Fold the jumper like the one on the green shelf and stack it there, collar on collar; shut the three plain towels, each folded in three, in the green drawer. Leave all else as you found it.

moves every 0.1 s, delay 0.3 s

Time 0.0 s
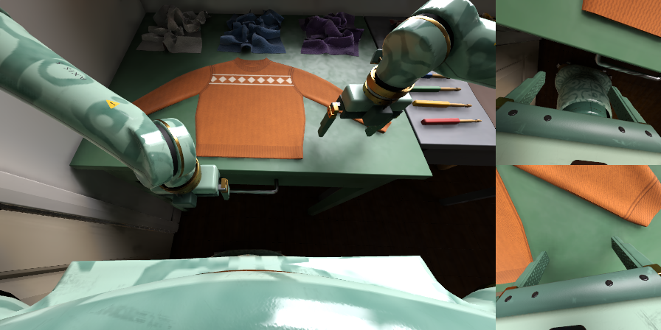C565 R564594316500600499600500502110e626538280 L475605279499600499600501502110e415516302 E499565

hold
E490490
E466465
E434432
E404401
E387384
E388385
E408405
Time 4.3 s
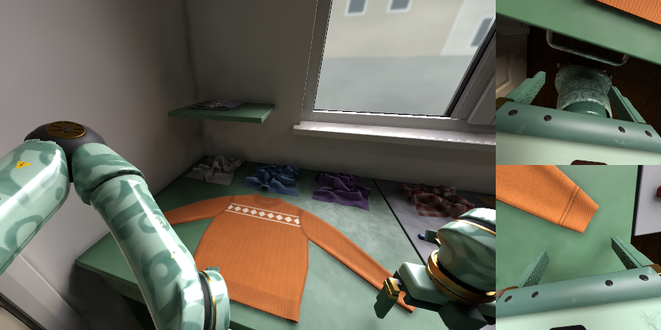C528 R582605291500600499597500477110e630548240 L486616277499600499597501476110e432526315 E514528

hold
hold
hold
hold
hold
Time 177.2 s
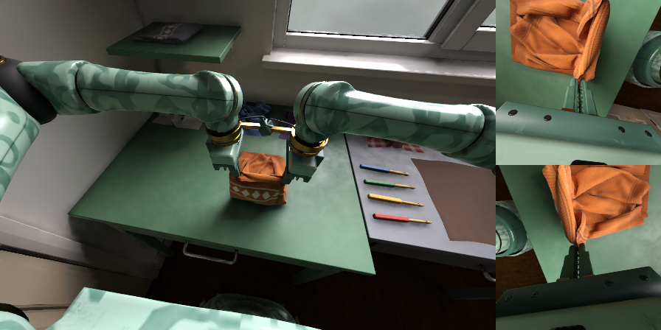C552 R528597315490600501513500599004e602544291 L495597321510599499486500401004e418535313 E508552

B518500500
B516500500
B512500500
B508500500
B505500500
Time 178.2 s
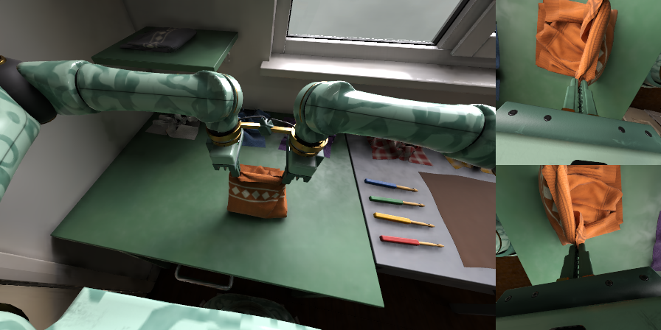C552 R528597315490600501513500599004e602544291 L495597321510599499486500401004e418535313 E508552

R500503506497500501500 L500503506497500500500
R500505509495499501500 L501504509495501501500
R501506512494499501500 L501506512494501501500
R501507513494500501500 L501507513494501501500
R501508512494500501500 L501508512494500501500
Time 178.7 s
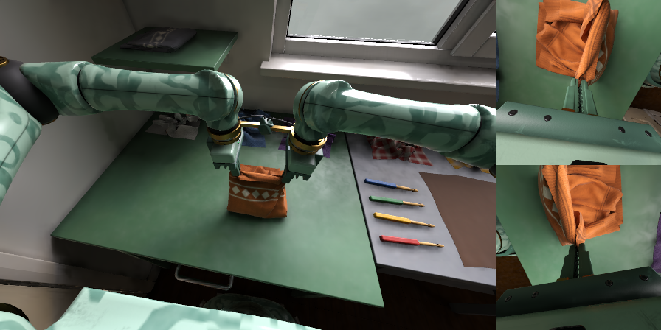C552 R528598316490599499513503599004e601544291 L495598322510599497486498401004e418535314 E508552

R500508511494499501500 L501508511493500501500
R500508511494499501500 L501509511493501501500
R501509510494500501500 L501509510494501500500
R501510510494500501500 L500510509494501501500
R501510509494499501500 L500510509494500501500
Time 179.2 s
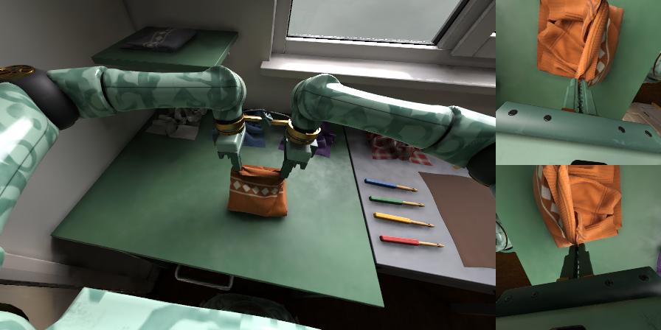C552 R528602323488598487512515598004e597547293 L495602329508598484485485402004e423539315 E508552

R500511509495499501500 L501511509494500501500
R500512508495499501500 L501512508495501501500
R501512507495500501500 L501512508495501501500
R501513507495500501500 L500513507495500501500
R501513507495499500500 L500513506495500500500
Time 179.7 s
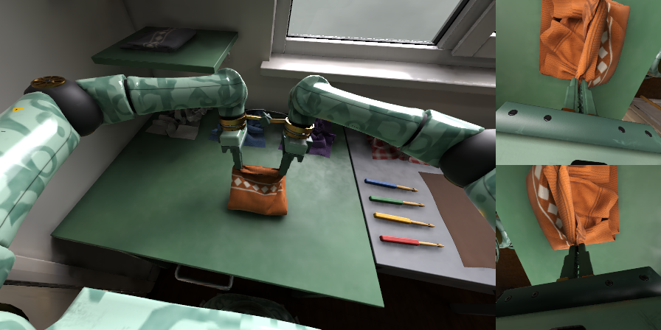C552 R528608329486596474510527596004e590552295 L496608334506596471484472405004e430544316 E508552

R500511505496499500500 L500511505496501500500
R500508503497500500500 L500508503497501500500
R500504501 L501504501
hold
R500500499500500500500
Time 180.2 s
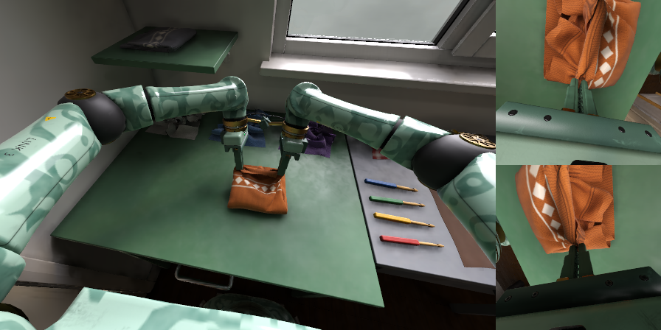C552 R529614332485593466509536593004e584555296 L496614338505593463483464408004e436549316 E508552

hold
L499499500499500501500
hold
hold
hold
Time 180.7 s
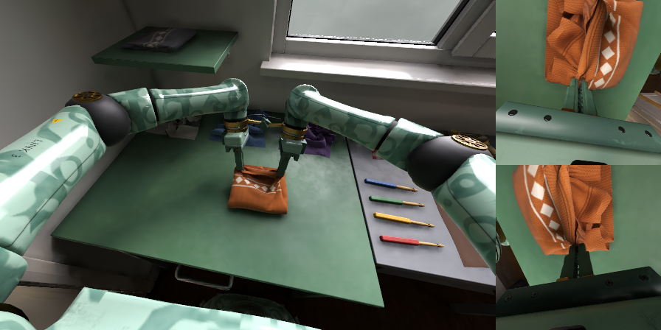C552 R529616332485592465509537593004e583556297 L496616338505592462483464408004e437550316 E508552

R500500500 L500501499
R501501501499500500500 L500502500
R502503502 L500503501499500500500
R502504502499500500500 L500504502498500500500
R502505502498500500500 L500505501498500500500
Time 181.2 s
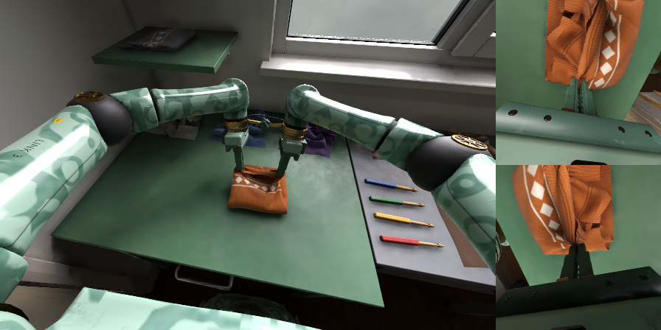C552 R529616333485592464509537592004e583556297 L496616338504592461483463409004e437550317 E508552

R503505502 L499505501499500501500
R503505502499499500500 L499505502499500501500
R503504502499499500500 L499504502498500501500
R502504502498500500500 L499504501
R502504502 L499505501499500500500
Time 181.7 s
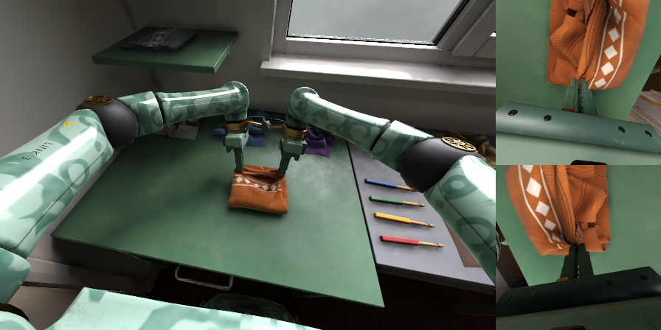C552 R530619334485591462509540591004e581557297 L496619339504591459484460410004e440551316 E508552

R502504501499500500500 L499504501499500500500
R502503501 L500502501
hold
R501500500
hold
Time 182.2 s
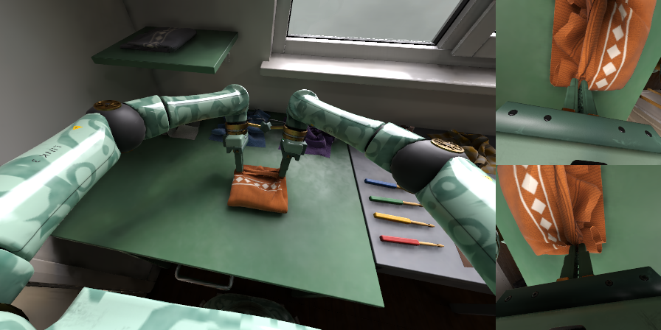C552 R531621335485590459508542590004e578558297 L495621340504590457484458411004e442553316 E508552

hold
R501499499500500500510 L499500500499501500510
R501499500500500500505 L499499500499501500504
R501499501500500500507 L500499500500500500505
hold
R499498500500500500508 L500498501500500500513
R500498500
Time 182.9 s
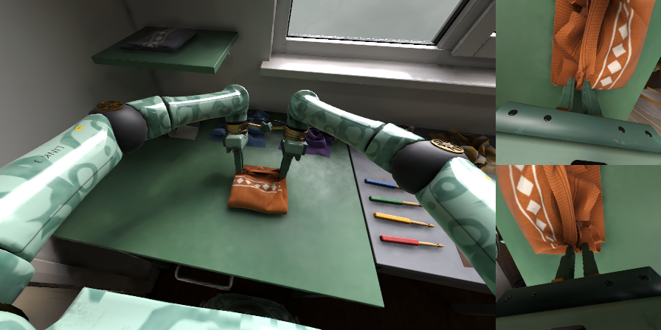C552 R532621335485590459508542590008e578559297 L495621341503590456483457411006e443554316 E508552

hold
L500499500
R500499500
hold
hold
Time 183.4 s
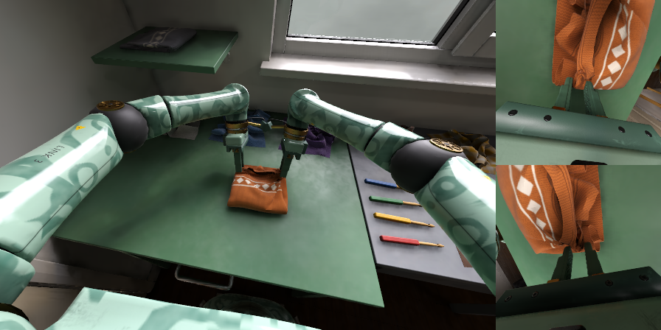C552 R532621336485590459508542590022e577558297 L495621341503590456483457411022e444553316 E508552

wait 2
R500500504502500499500 L501499503502500500500
R501500508504500499500 L502499508504500499500
R501498513505500499500 L502499513506500499500
R502497516507500499500 L502498516508499499500
R502496517509501499500 L503496518510499499500
R503495518511501498500 L502494518511499498500
